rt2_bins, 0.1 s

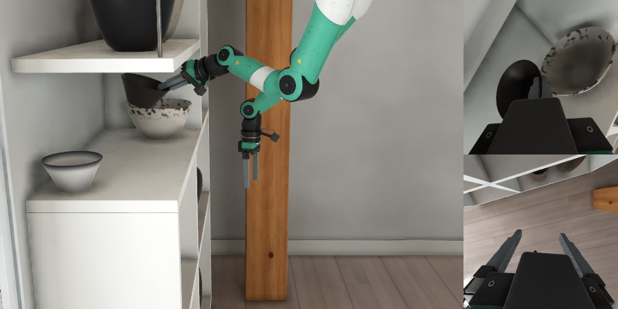R 354 -181 757, 0 0 -100, 0 -100 0, 80. L 556 39 1087, 92 -9 -39, -34 -69 -64, 4. Base. Camera -226 1542 1312, 34 -91 -25, -94 -35 0

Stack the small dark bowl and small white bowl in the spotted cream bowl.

0 128 128 128 128 128 128 0 128 119 127 128 130 118 255 128 128 128
